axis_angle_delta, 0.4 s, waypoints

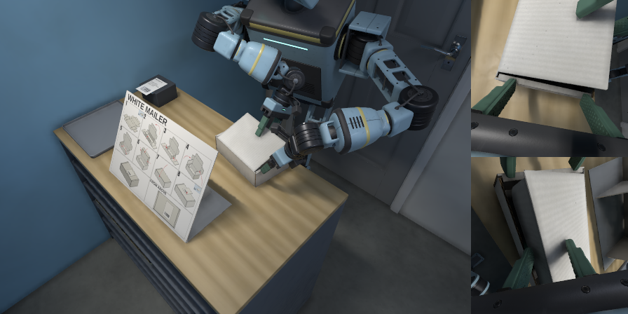R 412 61 102, 51 -20 -84, 79 -29 54, 50. L 496 154 78, -19 -48 -86, -93 36 0, 100. Base. Camera 1184 434 836, -60 -38 -71, -53 85 -2

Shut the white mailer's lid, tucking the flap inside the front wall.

right position: 0.1 0.0 -0.3; rotation: 0.10 0.99 -0.07 0.7; gripper: 5.0
left position: 0.0 0.0 -0.8; rotation: 0.19 -0.98 -0.10 0.9; gripper: 10.0
base: 0.0 0.0 0.0
